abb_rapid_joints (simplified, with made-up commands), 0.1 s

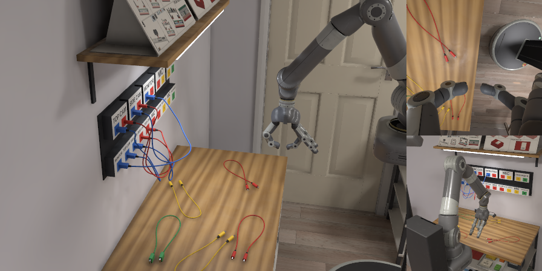R joints -26 24 -18 121 -148 -45 -6, 501 106 984, -2 9 -100, -98 -19 0, 24, tips 0 -25 158, 30 125 157, 0 22 160, -30 124 158. Torso joints 825. Base. Camera 176 1846 1852, 32 -85 -42, -93 -36 1
MoveAbsJ [-26.4,24.0,-18.4,120.6,-147.6,-44.8,-6.4], v10, fine, tool0;
g_MoveTo 23.8;
Set_thumb [0.0,-24.9,157.6];
Set_index [30.3,125.0,156.7];
Set_middle [0.0,22.2,160.0];
Set_ring [-30.3,123.7,158.0];
Set_torso [825.3];
Set_base [0.0,0.0,0.0];

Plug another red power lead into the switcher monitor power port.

MoveAbsJ [-26.5,24.4,-18.5,120.1,-147.6,-45.1,-6.1], v20, fine, tool0;
g_MoveTo 23.5;
Set_thumb [0.0,-25.4,157.7];
Set_index [30.3,124.6,156.8];
Set_middle [0.0,22.4,160.0];
Set_ring [-30.3,126.1,156.4];
Set_base [7.2,0.0,-0.1];
